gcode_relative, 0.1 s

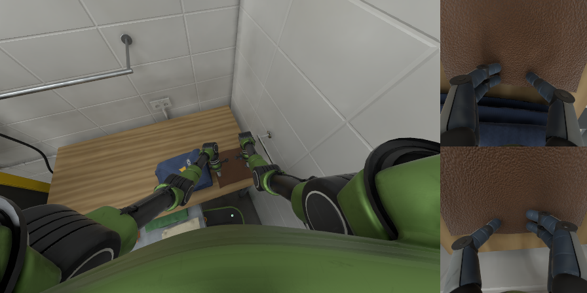R 468 -237 819, 2 0 -100, 98 18 2, 42, tips 0 -30 145, 12 29 146, -12 29 146. L 432 -41 820, 5 -10 -99, -98 -18 -3, 42, tips 0 30 146, 12 -29 147, -12 -29 146. Base. Head -8 62. Camera 97 -10 1806, 46 -6 -88, -14 -99 0

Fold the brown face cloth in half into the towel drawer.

T1 G91 G1 X0.0 Y0.0 Z0.0 A0.0 B0.0 C0.0 S42.5
T1 M100 (index) 0.0 0.8 0.9
T2 G91 G1 X0.0 Y0.0 Z0.0 A0.0 B0.0 C0.0 S42.3
